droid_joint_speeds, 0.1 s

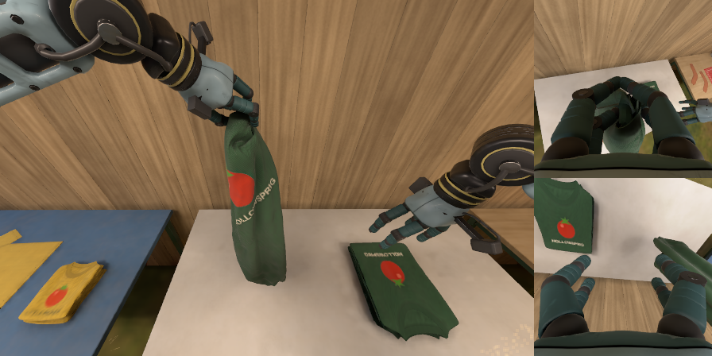R joints 142 85 -122 129 -74 92 122, 375 -293 514, 14 13 -98, -22 97 10, 85, tips 19 -50 131, 19 51 132, -19 51 132, -19 -51 132. L joints 129 44 -88 107 -80 66 -31, 496 45 730, 61 -46 -65, -33 -89 32, 0, tips 19 1 131, 19 -8 133, -19 3 127, -19 22 130. Torso joints 939. Base. Head 0 38. Camera 140 -1 851, 79 0 -62, 0 -100 0

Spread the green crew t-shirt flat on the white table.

[-0.05, 0.17, 0.05, 0.09, -0.06, -0.36, -0.42, 0.28, 0.000, 0.009, -0.009, 0.000, -0.021, -0.008, 0.000, -0.021, -0.008, 0.000, 0.021, -0.008, -0.18, 0.08, 0.15, -0.10, 0.30, -0.05, -0.60, 1.00, 0.000, 0.000, 0.000, 0.000, 0.000, 0.000, 0.000, 0.000, 0.000, 0.000, 0.000, 0.000, 0.000, 0.000, 0.000, 0.00, 0.00, 0.00]
